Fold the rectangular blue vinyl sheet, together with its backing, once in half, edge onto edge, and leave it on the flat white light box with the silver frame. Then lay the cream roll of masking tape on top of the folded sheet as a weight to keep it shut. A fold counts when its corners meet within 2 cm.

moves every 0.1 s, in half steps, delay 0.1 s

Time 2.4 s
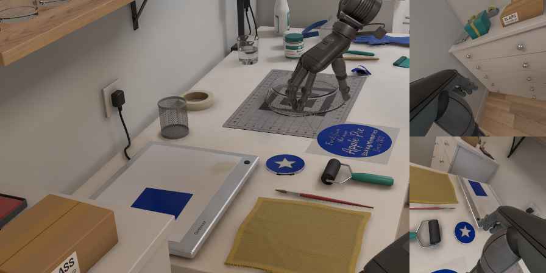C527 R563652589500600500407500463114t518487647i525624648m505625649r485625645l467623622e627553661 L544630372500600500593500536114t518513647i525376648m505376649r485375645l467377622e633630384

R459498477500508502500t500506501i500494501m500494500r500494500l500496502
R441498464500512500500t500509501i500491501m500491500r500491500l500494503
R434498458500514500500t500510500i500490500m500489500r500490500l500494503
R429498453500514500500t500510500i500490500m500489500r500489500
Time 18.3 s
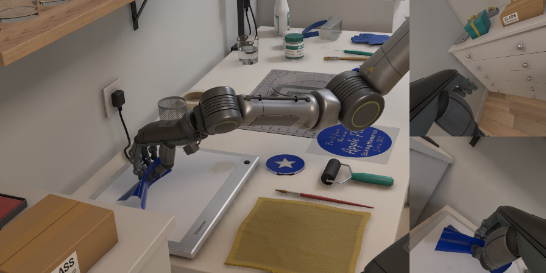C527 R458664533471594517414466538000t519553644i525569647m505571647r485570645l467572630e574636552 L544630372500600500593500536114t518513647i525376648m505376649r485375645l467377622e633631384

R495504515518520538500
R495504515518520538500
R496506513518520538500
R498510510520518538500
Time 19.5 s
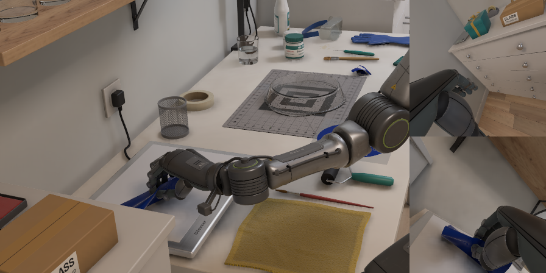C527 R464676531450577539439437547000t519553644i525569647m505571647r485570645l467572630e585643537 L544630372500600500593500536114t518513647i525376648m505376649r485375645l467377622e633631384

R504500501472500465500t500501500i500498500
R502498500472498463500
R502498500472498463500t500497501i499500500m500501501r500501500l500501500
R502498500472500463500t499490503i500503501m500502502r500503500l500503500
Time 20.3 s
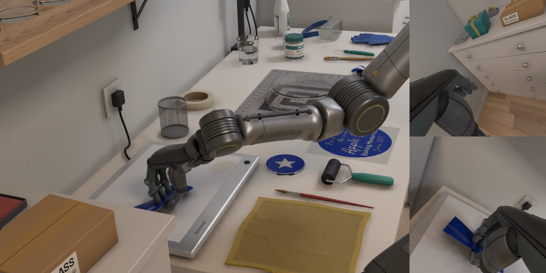C527 R467678529488599509422485561020t518538648i525575649m505575649r485575645l468578630e575635545 L544630372500600500593500536114t518513647i525376648m505376649r485375645l467377622e633631384

R504500499482500477500t500495500i500505500m500504500r500505500l500505500
R504500499487500484500t500498500i500502500m500501500r500501500l500501500
R507500497t500495500i500504500m500504500r500505500l500504500
R507498495t500498500i500502500m500502500r500502500l500502500
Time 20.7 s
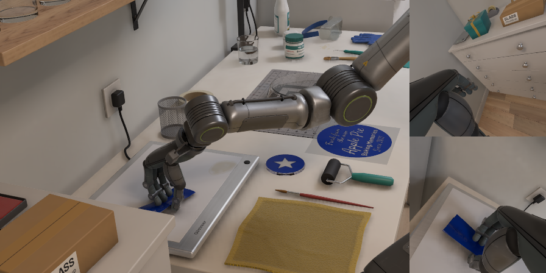C527 R467679529501600499421501561027t518533648i525578649m505578649r485579645l467581630e569630548 L544630372500600500593500536114t518513647i525376648m505376649r485375645l467377622e633631384

R509500497t500495500i500505500m500505500r500505500l500505500
R509500497t500493500i500507500m500507500r500507500l500507500
Rt500493500i500507500m500507500r500507500l500507500
Rm500506500
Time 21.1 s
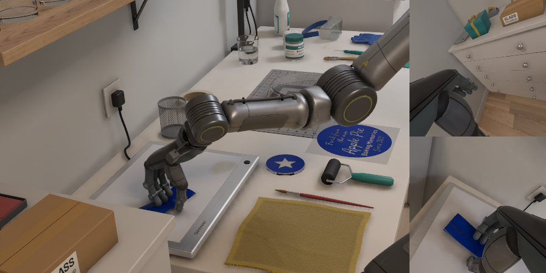C527 R468679528502600498421502561039t518527648i525584649m505584649r485585645l467588630e569630548 L544630372500600500593500536114t518513647i525376648m505376649r485375645l467377622e633631384

Ri500503500m500504500
Ri500502501
Rm500502501
hold
Rm500499500
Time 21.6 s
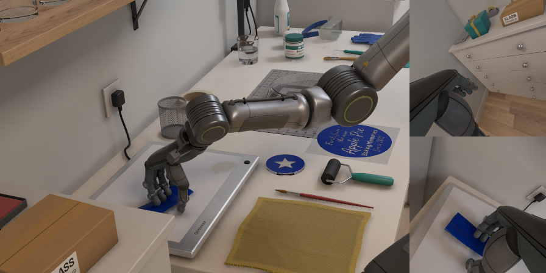C527 R469679528501600498421502561046t518524648i525588649m505589649r485588645l467590630e569631548 L544630372500600500593500536114t518513647i525376648m505376649r485375645l467377622e633631384

hold
R507486497
R514462492
R519434495
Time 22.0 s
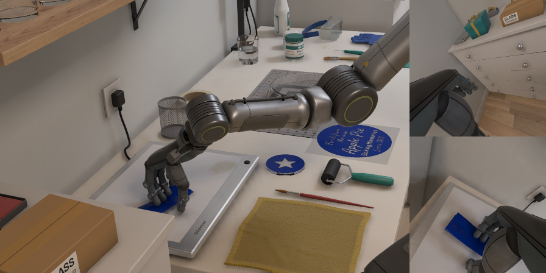C527 R469679528501600498421502561047t518524648i525589650m505588649r485588645l467590630e569631548 L543630372500600500593500536114t518513647i525376648m505376649r485375645l467377622e633631384

R527414509i500499499
R527414541500498498500
R523430579
R518446611500498498500
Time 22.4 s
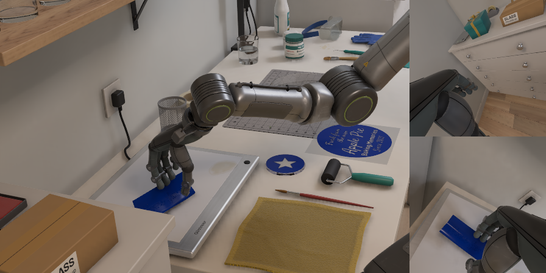C527 R472667529501600498421502561046t518524648i525588649m505588649r485588645l467590630e570631551 L544630372500600500593500536114t518513647i525376648m505376649r485375645l467377622e633631384

R515456624
R517458629500498500500
R517458627
R517462627500498500500
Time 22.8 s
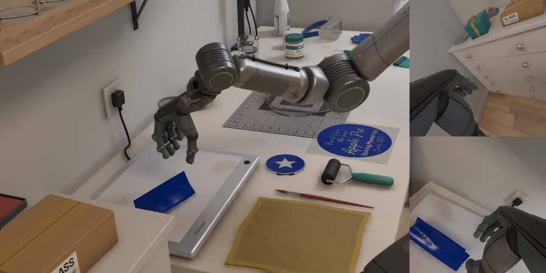C527 R475659549501600498420502560046t518524648i525588649m505588649r485588645l467590630e570631569 L543630372500600500593500536114t518513647i525376648m505376649r485375645l467377622e633631384

R517468629
R517474629500498500500
R516480631
R518486631502498500500
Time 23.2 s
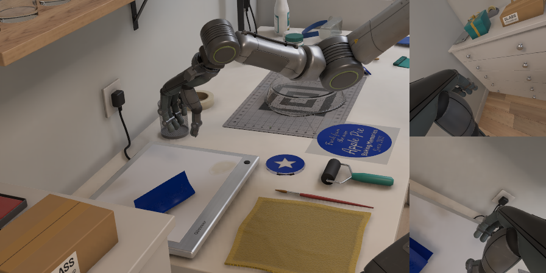C527 R477653571501600498420502559046t518524648i525588649m505588649r485588645l467590630e573626591 L544630372500600500593500536114t518513647i525376648m505376649r485375645l467377622e633631384

R518490631
R518494631
R516494631500498502500
R516496631
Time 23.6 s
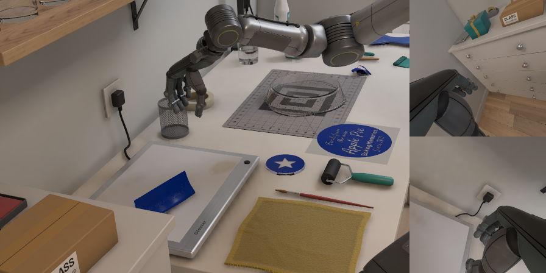C527 R480652594501600499419502559046t518524648i525588649m505588649r485588645l467590630e579619611 L543630372500600500593500536114t518513647i525376648m505376649r485375645l467377622e633631384

R518496631
R518496631
R518498631502498500500
R516500631
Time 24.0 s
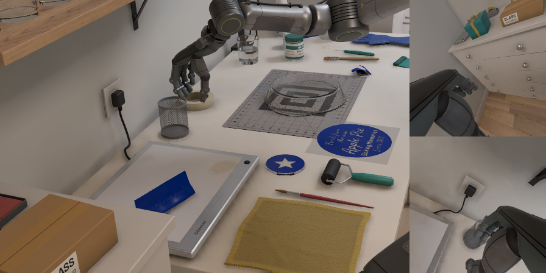C527 R482652616501600499418502558046t518524648i525588649m505588649r485588645l467590630e587609627 L543630372500600500593500536114t518513647i525376648m505376649r485375645l467377622e633631384

R517506629502498502500
R517516627
R519526627
R517536625
